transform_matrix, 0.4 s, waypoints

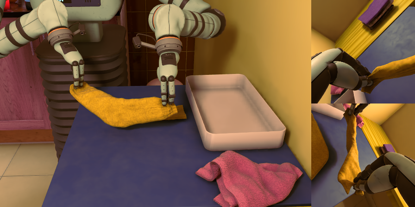R 447 67 911, 7 4 -100, 86 51 8, 0, tips 11 32 105, 18 39 104, 3 40 106. L 555 299 911, 8 1 -100, -99 -6 -8, 0, tips 13 -32 105, 18 -43 106, 3 -38 105. Base. Camera 1234 259 1271, -88 2 -48, 2 100 -1
right matrix: -0.509 0.858 0.069 0.447 0.861 0.508 0.038 0.067 -0.002 0.079 -0.997 0.911; gripper: 0.000; thumb: 0.011 0.032 0.105; index: 0.018 0.039 0.104; middle: 0.003 0.040 0.106
left matrix: 0.062 -0.995 0.084 0.555 -0.998 -0.061 0.007 0.299 -0.002 -0.085 -0.996 0.911; gripper: 0.000; thumb: 0.013 -0.032 0.105; index: 0.018 -0.043 0.106; middle: 0.003 -0.038 0.105
base: 0.000 0.000 0.000

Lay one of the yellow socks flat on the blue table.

right matrix: -0.518 0.853 0.061 0.387 0.856 0.517 0.036 0.069 -0.001 0.071 -0.997 0.891; thumb: 0.019 0.073 0.079; index: 0.014 0.015 0.089; middle: 0.005 0.024 0.096
left matrix: 0.072 -0.995 0.073 0.485 -0.997 -0.071 0.006 0.310 -0.001 -0.073 -0.997 0.891; thumb: 0.019 -0.074 0.079; index: 0.015 -0.017 0.089; middle: 0.004 -0.026 0.097
